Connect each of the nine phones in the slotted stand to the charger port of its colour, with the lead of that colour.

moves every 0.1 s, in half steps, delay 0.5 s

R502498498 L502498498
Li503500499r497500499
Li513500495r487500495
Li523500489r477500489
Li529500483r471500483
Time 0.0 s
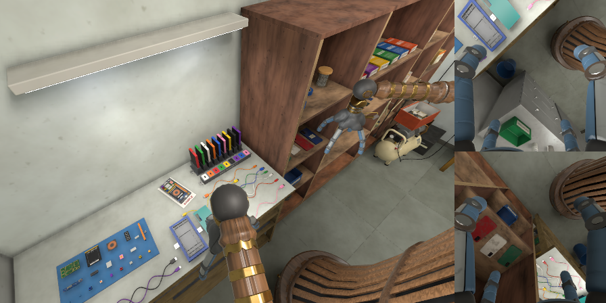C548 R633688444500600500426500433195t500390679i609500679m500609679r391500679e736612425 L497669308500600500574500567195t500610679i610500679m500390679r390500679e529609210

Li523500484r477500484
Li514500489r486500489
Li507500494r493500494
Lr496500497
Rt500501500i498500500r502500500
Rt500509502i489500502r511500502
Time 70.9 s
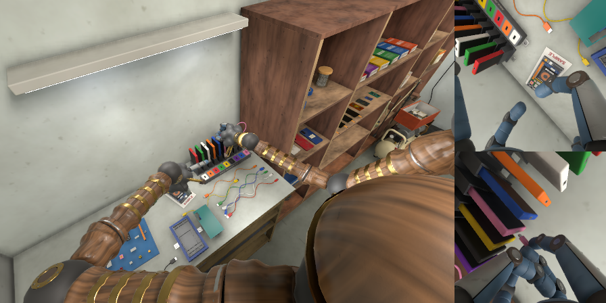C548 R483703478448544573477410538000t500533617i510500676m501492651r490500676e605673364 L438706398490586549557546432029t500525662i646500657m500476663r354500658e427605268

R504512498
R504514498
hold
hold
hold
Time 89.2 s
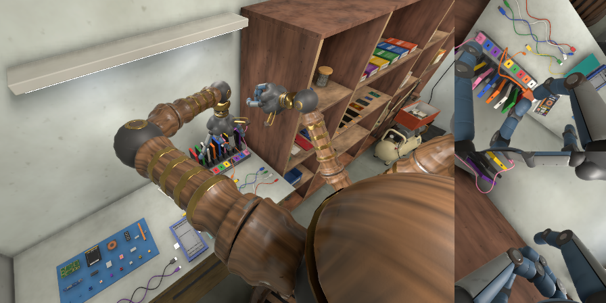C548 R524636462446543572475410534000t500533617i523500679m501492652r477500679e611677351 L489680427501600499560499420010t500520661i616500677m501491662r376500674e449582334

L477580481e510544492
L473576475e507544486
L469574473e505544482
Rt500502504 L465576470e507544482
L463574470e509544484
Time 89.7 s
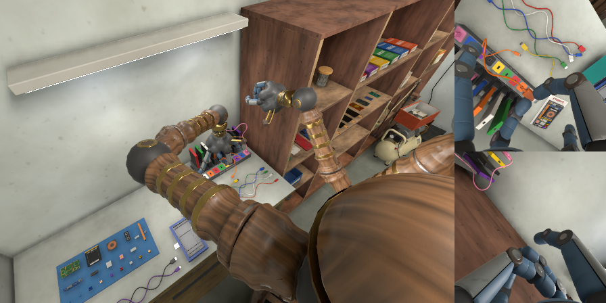C548 R524635462446542573475409534000t500533616i523500679m501492651r477500679e610677352 L485704424501600499560499420010t500520661i616500677m501491662r376500674e451596333

Rt500502505 L465574472e513544487
L473568477e516542491
L481560483e520538497
L490552490e524534503
L498544494e528530507
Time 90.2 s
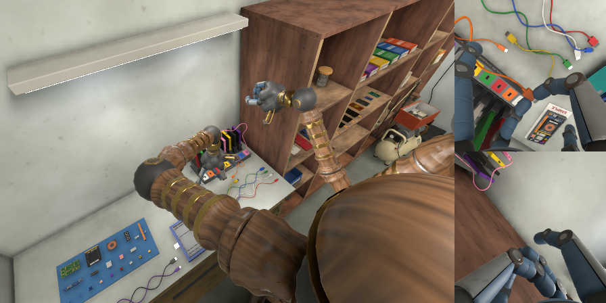C548 R524635462446542573475409534000t500533617i523500679m501492651r477500679e610677352 L477726418501600499560499420010t500520661i616500677m501491662r376500674e453608328

L500532498e526522509
L502522498
Rt500502504 L502510498
hold
R500500498t500502505
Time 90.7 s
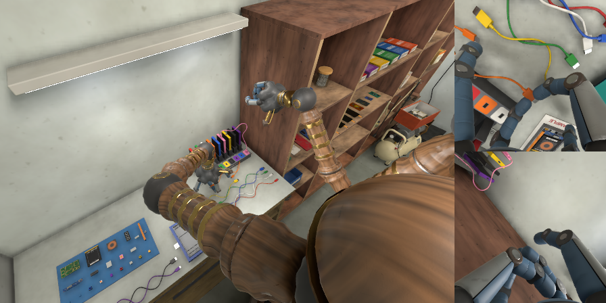C548 R524635462446542573475409534000t500533616i523500679m501492651r477500679e610677352 L470745413501600499560499420010t500520661i616500677m501491662r376500674e456618326

hold
hold
hold
hold
R500498498
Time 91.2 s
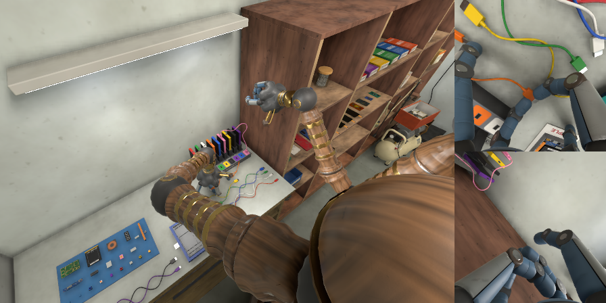C548 R524635462446542573475409534000t500533617i523500679m501492651r477500679e611677352 L470750413500600501560500420010t500520661i616500677m501491662r376500674e459621326

hold
Rt500502504
hold
Rt500502505
hold
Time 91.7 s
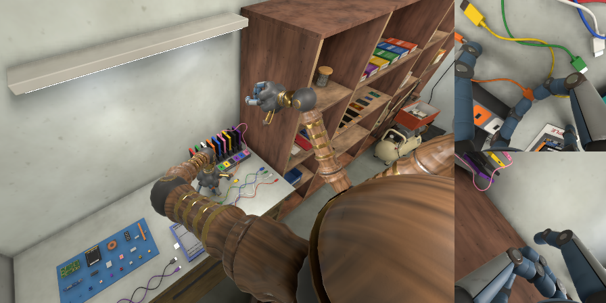C548 R524635462446542573475409534000t500533617i523500679m501492651r477500679e611677352 L470750413500600501560500420010t500520661i616500677m501491662r376500674e459621326

L502498498500500500500
hold
hold
R502498498
L502498498500500500500
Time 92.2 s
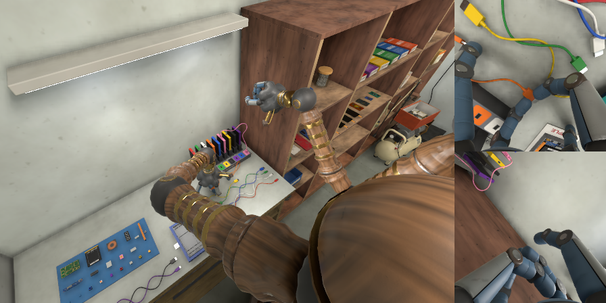C548 R524635462446542573475409534000t500533617i523500679m501492651r477500679e610677352 L470750413500600501560500420010t500520661i616500677m501491662r376500674e459621326

Rt500502504
hold
Rt500502505
hold
Lt500493495m500511491r499500500
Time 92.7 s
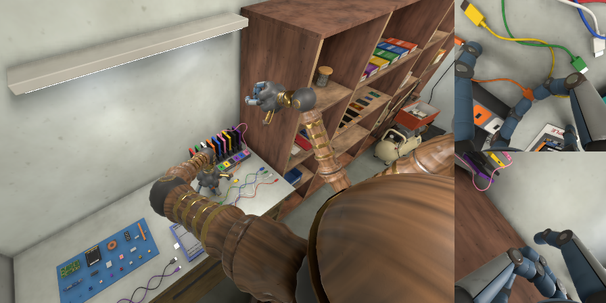C548 R524635462446542573475409534000t500532617i523500679m501492652r477500679e610677352 L470750413500600501560501420010t500520661i616500677m501491662r376500674e458621326

Lt500501500m500501500
Lm500499500
Lt500502500m500498500r502500501
Lt500503500m500497500r501500500
Rt500502504 Lt500504500i502500499m500495500r496500498
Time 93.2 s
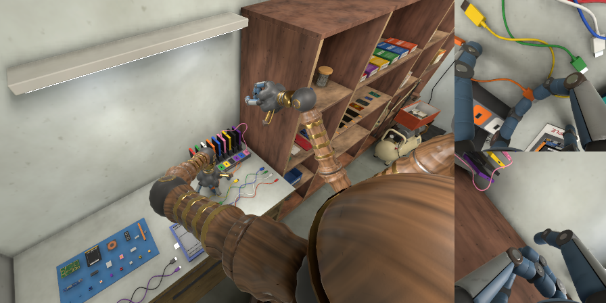C548 R524635462446542573475409534000t500533617i523500679m501492651r477500679e610677352 L470750413500600501560501420010t500520661i616500677m501491662r376500674e458621326

Lt500507501i511500494m499484501r490500493
Rt500502505 Lt500505501i514500492m499481501r483500488
Lt500502501i522500487m499479503r487500491
L496498502t500498501i519500487m499479506r488500491
Lt500497500i514500489m500480507r494500494
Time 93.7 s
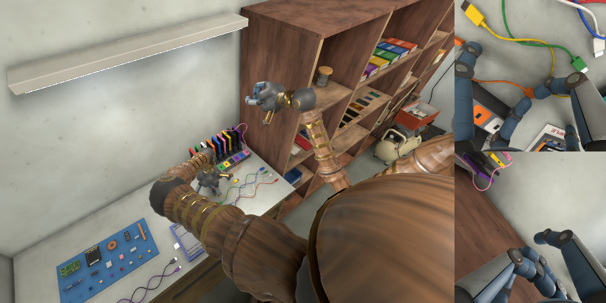C548 R524635462446542573475409534000t500533617i523500679m501492652r477500679e610677352 L470750413501600501560501420012t500522661i616500677m501490661r376500674e458621326

Li506500494m500480508r496500496
Li505500496m500480509r497500497
Lt500499500m500480510
Rt500502504 Lm500480511
Li504500496m500479512
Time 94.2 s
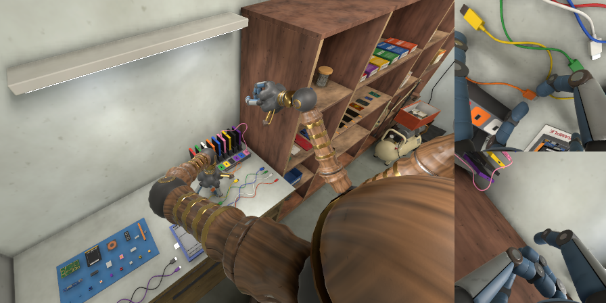C548 R524635462446542573475409534000t500533616i523500679m501492651r477500679e610677352 L471749412500600502560501420026t500527663i639500664m500481657r359500662e458621325

Rt500502505 L492496508m500479512
L490484508494500498500i503500497m500479511
L488466507i505500496m500479510
L490446508m500481508
L496442502496500498500i503500497m500493503e484468505
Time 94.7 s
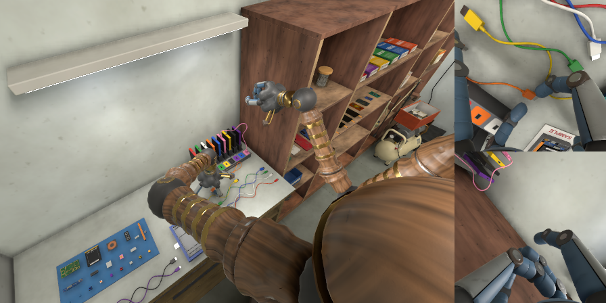C548 R524635462446542573475409534000t500533617i523500679m501492651r477500679e610677352 L471749412499600503560503420027t500525663i643500660m500478658r355500658e457621325

L502452496m500512494
L504468496m500516493
Rt500502504 L504484496m500514494
Lm500507497
Rt500502505
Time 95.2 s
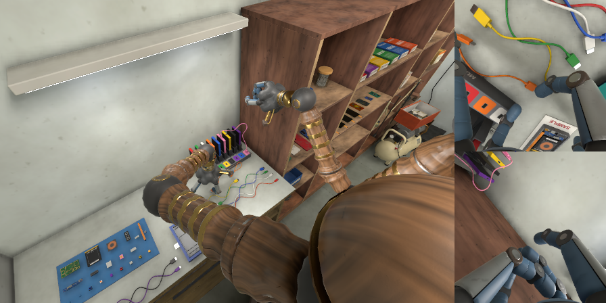C548 R524635463446542573475409534000t500533616i523500679m501492651r477500679e610677352 L470742413500600501560501420045t500525663i646500658m500460670r355500658e454617324

hold
hold
hold
hold
hold
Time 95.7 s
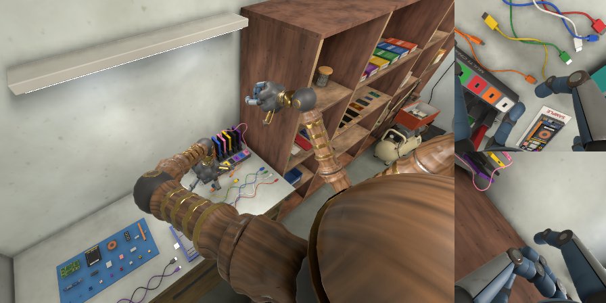C548 R524635462446542573475409534000t500533617i523500679m501492651r477500679e611677352 L470735413500600500560500420031t500525663i646500657m500474664r355500658e452613324

hold
Rt500502504
hold
Rt500502505
hold
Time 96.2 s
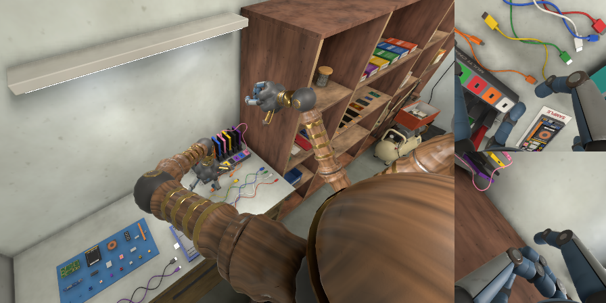C548 R524635462446542573475409534000t500533617i523500679m501492651r477500679e611677352 L470736413500600500560500420030t500525663i646500657m500475663r355500658e452613324

hold
hold
hold
hold
hold
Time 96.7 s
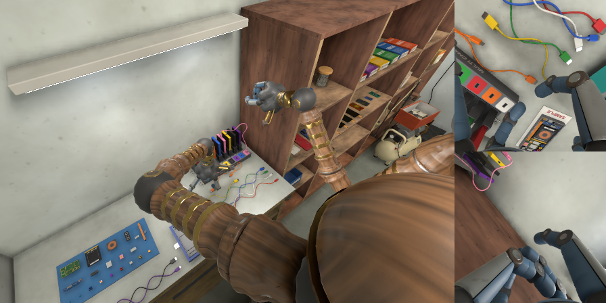C548 R524635462446542573475409534000t500533617i523500679m501492651r477500679e611677352 L470736413500600500560500420030t500525663i646500657m500475663r355500658e452613324

Rt500502504
hold
Rt500502505
hold
hold
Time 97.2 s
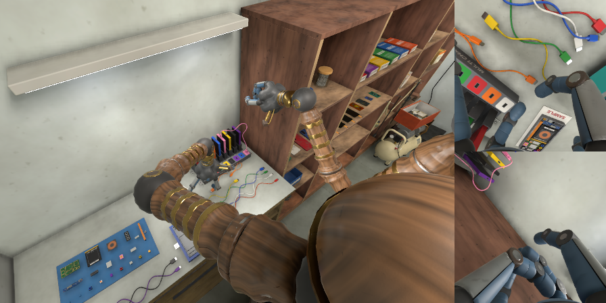C548 R524635462446542573475409534000t500533617i523500679m501492652r477500679e611677352 L470736413500600500560500420030t500525663i646500657m500475663r355500658e452613324

hold
hold
hold
hold
Rt500502504
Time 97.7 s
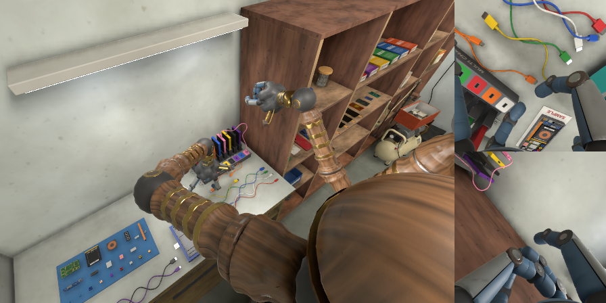C548 R524635462446542573475409534000t500533617i523500679m501492651r477500679e611677352 L470736413500600500560500420030t500525663i646500657m500475663r355500658e452613324

hold
Rt500502505
hold
hold
hold
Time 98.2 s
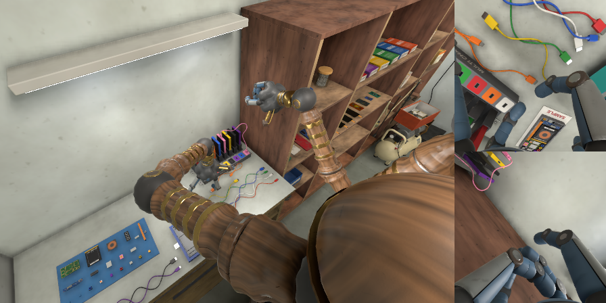C548 R524635462446542573475409534000t500533617i523500679m501492652r477500679e611677352 L470736413500600500560500420030t500525663i646500657m500475663r355500658e452613324

hold
hold
hold
Rt500502504
hold
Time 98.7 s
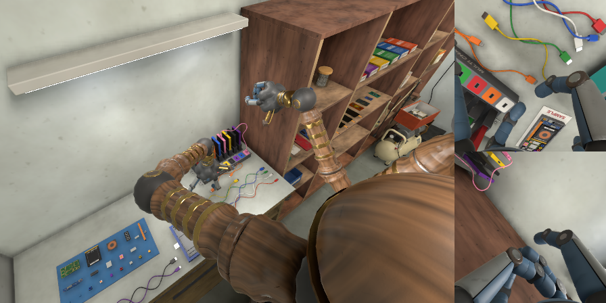C548 R524635462446542573475409534000t500533616i523500679m501492651r477500679e611677352 L470736413500600500560500420030t500525663i646500657m500475663r355500658e452613324

Rt500502505
hold
hold
hold
hold
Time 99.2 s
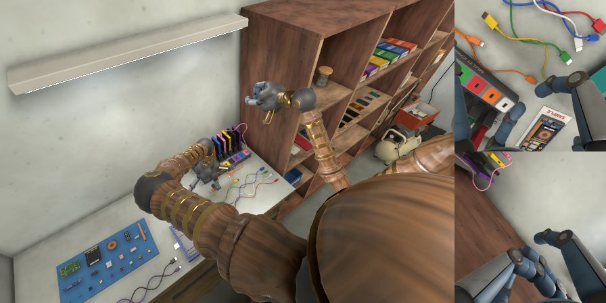C548 R524635462446542573475409534000t500533617i523500679m501492651r477500679e611677352 L470736413500600500560500420030t500525663i646500657m500475663r355500658e452613324

hold
hold
Rt500502504
hold
Rt500502505
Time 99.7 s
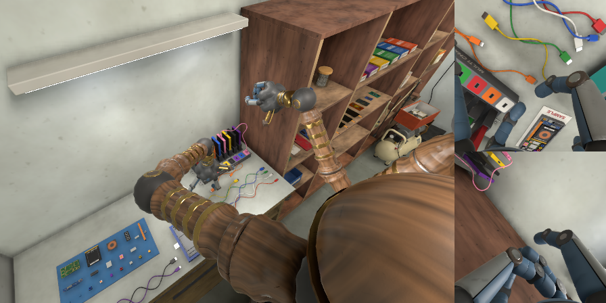C548 R524635462446542573475409534000t500533616i523500679m501492651r477500679e611677352 L470736413500600500560500420030t500525663i646500657m500475663r355500658e452613324

hold
hold
hold
hold
hold
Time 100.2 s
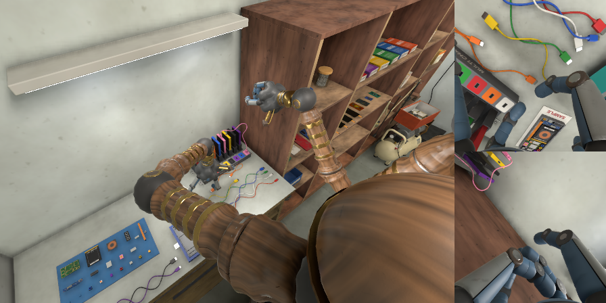C548 R524635462446542573475409534000t500533617i523500679m501492651r477500679e611677352 L470736413500600500560500420030t500525663i646500657m500475663r355500658e452613324

hold
Rt500502504
hold
Rt500502505 L502496496t500498500m500503499
L513490481504498500500t500497498i498500502m500506496r501500501
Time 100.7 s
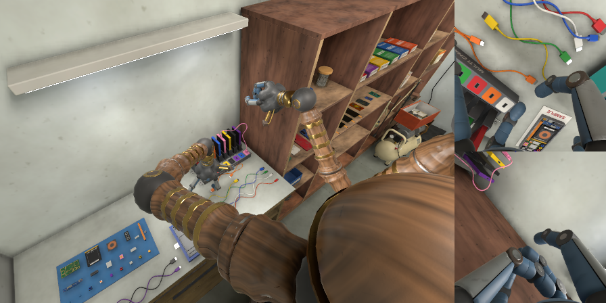C548 R524635462446542573475409534000t500533617i523500679m501492651r477500679e611677352 L470736413500600500560500420030t500525663i646500657m500475663r355500658e452613324

L524482459508494502500t500498500i500500501m500503499r499500500
L537472436510492502500t500497498i498500502m500506497r501500501e454484446
L548464422514490501500t500500501i500500499m500499502r499500499e449480436
L552462414514488501500e451484426
L554464410514486501500i503500497r496500496e461496426
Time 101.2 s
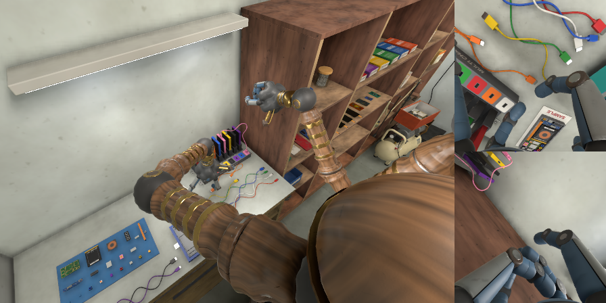C548 R524635462446542573475409534000t500533617i523500679m501492651r477500679e611677352 L470735413500600500560500420029t500524663i646500657m500475663r355500658e451613324

Rt500502504 L552472416510488500500r496500496e471504433
L550486422506490500500i505500496e484514447
Rt500502505 L541520436492492498500i505500496r496500496e503522482
L532554451478496495500e519528519
L524564467474500495500i501500499e526528535
